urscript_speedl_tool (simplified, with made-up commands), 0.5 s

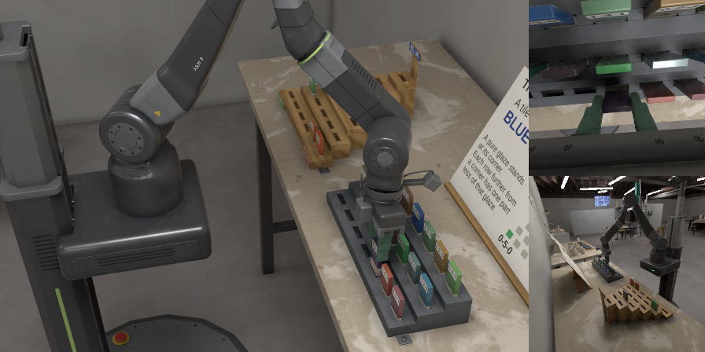R 186 900 989, 0 100 0, 20 0 -98, 35. Base. Camera 1802, -2 59 80, 100 3 0

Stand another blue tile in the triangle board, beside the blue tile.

speedl(in_tool([0.035, -0.120, -0.160, 0.00, 0.00, 0.00]), a=5)
rq_move(197)
set_base([0.000, 0.000, 0.000])
